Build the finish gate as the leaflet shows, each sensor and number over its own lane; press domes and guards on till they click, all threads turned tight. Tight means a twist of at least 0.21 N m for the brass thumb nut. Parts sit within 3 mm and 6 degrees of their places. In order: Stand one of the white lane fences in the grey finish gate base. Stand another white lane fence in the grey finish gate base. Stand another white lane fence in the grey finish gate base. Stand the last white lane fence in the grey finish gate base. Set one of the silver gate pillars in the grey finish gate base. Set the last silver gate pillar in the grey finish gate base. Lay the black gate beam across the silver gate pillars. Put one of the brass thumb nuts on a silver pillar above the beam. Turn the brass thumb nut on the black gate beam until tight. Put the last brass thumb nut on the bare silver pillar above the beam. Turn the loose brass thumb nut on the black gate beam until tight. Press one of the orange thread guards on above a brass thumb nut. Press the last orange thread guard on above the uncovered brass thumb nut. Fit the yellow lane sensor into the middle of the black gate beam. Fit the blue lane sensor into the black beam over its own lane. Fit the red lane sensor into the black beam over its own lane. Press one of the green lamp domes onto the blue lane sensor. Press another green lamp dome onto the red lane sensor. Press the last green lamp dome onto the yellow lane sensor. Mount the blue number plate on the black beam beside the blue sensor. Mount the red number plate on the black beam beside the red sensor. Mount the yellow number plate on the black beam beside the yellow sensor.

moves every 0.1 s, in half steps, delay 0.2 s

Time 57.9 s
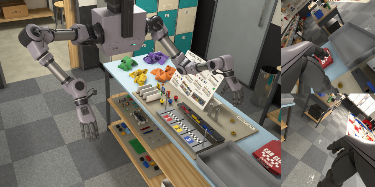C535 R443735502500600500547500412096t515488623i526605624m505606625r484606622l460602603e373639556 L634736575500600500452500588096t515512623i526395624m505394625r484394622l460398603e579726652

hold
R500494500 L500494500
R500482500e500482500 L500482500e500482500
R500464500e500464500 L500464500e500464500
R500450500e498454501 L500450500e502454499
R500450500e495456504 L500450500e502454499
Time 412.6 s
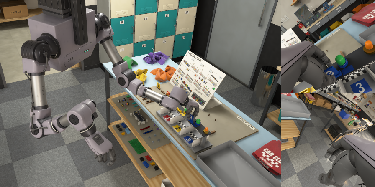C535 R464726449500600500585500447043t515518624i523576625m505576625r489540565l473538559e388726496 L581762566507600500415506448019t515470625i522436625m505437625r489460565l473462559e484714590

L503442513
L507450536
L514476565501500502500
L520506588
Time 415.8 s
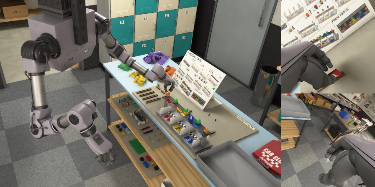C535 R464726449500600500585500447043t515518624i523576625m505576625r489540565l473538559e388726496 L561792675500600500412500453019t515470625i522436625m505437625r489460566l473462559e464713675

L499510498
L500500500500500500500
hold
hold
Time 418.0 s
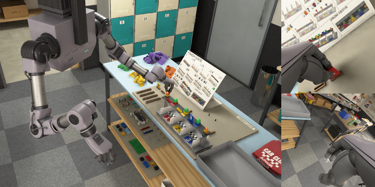C535 R464726449500600500585500447043t515518624i523576625m505576625r489540565l473538559e388726496 L561790675500600500412500453000t515460624i521446626m505446625r489460560l473462555e463712678

L500492500
hold
Lr500499499l500499499
hold
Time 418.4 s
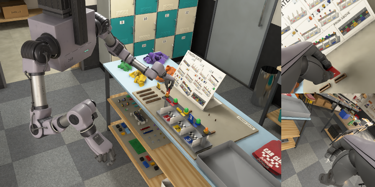C535 R464726449500600500585500447043t515518624i523576625m505576625r489540565l473538559e388726496 L561785674500600500412500453000t515460624i521446626m505446625r488459557l473461553e463709680

hold
L501468502r500499499l500499499
L502434499
L502414490
L501416470501498502500
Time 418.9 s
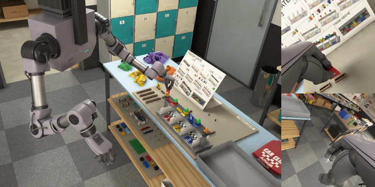C535 R464726449500600500585500447043t515518624i523576625m505576625r489540565l473538559e388726496 L561781675500600500412500453000t515460624i521446626m505446625r488457556l472460551e464704685

L504434434505496503500
L504456404508496506500
L501462388507496508500
L500454389505498509500
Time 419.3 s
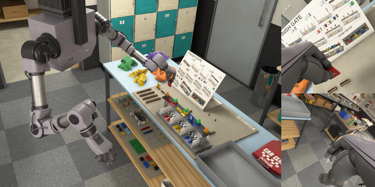C535 R464726449500600500585500447043t515518624i523576625m505576625r489540565l473538559e388726496 L562765663498600504413500451000t515460624i521446626m505446625r488457555l472460551e467704685

L498448396502498509500
L495444396501498510500
L491440400499500511500
L487438405496500511500
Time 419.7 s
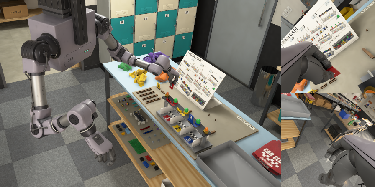C535 R464726449500600500585500447043t515518624i523576625m505576625r489540565l473538559e388726496 L561755643493600506414497449000t515460624i521446626m505446625r488457555l472460551e471719662

L483434409495502512500
L479444415495502512500
L486500441495502510500
L491560468t504483493i499511495m500507497
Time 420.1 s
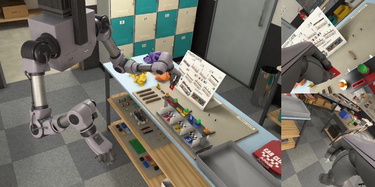C535 R464726449500600500585500447043t515518624i523576625m505576625r489540565l473538559e388726496 L557741621484599503414488450000t515460624i521446626m505446625r488457555l472460551e477725640

L495584491
L497574497
L500542500
hold
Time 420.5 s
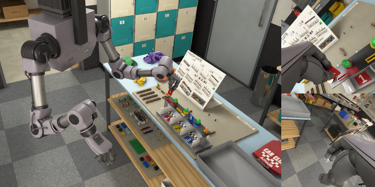C535 R464726449500600500585500447043t515518624i523576625m505576625r489540565l473538559e388726496 L556754616482598501414485451000t515460624i521446626m505446625r488457555l472460551e471727635

hold
hold
L500504500
L500508503500502500500
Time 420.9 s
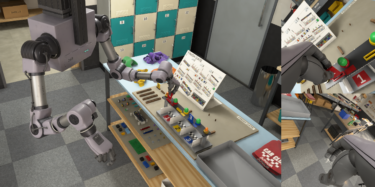C535 R464726449500600500585500447043t515518624i523576625m505576625r489540565l473538559e388726496 L556756616482598501414485451000t515460624i521446626m505446625r488457555l472460551e471728635

L500510503498502501500
L501512504498502501500
L501512502497502500500
L500510500
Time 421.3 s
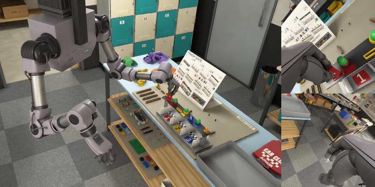C535 R464726449500600500585500447043t515518624i523576625m505576625r489540565l473538559e388726496 L556759617482598501414484452000t515460624i521446626m505446625r488457555l472460551e470728636

L500506500
hold
hold
L499500498
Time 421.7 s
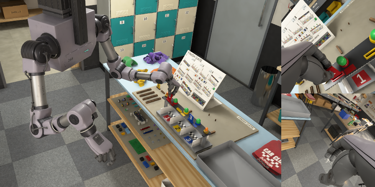C535 R464726449500600500585500447043t515518624i523576625m505576625r489540565l473538559e388726496 L556759617482598500414484452000t515460624i521446625m505446625r488457555l472460551e470727637

L497496497502500499500
L496496495506500492500
L493498495508500485500
L493500498
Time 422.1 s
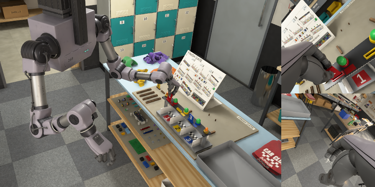C535 R464726449500600500585500447043t515518624i523576625m505576625r489540565l473538559e388726496 L556759617486599503413489452000t515460624i521446625m505446625r488457555l472460551e469728635

L497500500502500496500
hold
Lt502483494
hold
